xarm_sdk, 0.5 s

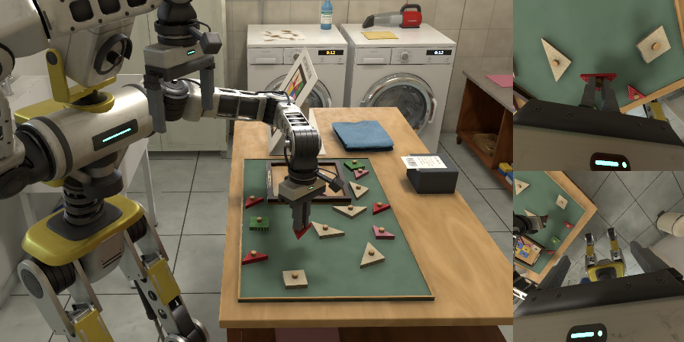R 340 -33 438, 0 0 -100, 0 -100 0, 110. L 418 251 83, 0 0 -100, -24 -97 0, 12. Base. Camera 876 -600 743, -50 72 -48, 83 56 -1
right.set_servo_cartesian([340.0, -33.0, 438.1, -179.8, 0.0, -0.1])
right.set_gripper_position(850)
left.set_servo_cartesian([417.7, 250.9, 83.1, 179.8, 0.1, -14.0])
left.set_gripper_position(96)
base.move(0.0, 0.0, 0.0)

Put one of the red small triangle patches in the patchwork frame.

right.set_servo_cartesian([340.0, -33.0, 438.2, -179.9, 0.0, -0.1])
left.set_servo_cartesian([398.6, 331.1, 83.8, 180.2, 0.1, 7.5])
left.set_gripper_position(3)
base.move(-0.2, 0.0, 0.0)
